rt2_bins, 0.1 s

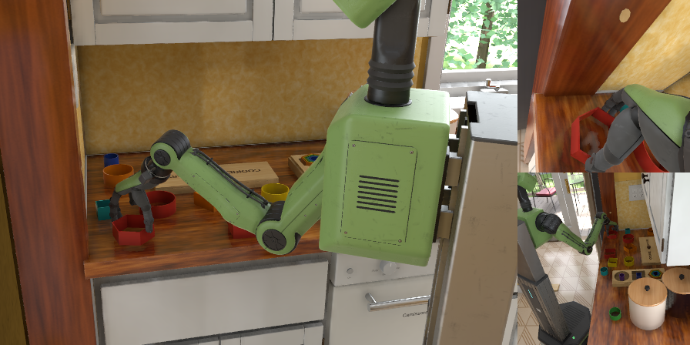R 603 -235 46, 0 0 -100, 97 -26 0, 80, tips 15 1 125, 23 95 126, 7 95 125, -10 40 61. Base. Camera 1 897 710, 24 -89 -39, -96 -27 2

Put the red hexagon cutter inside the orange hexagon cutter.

0 128 126 135 128 128 125 82 128 128 128 128 128 128 128 128 128 128 128 127 128 128 128
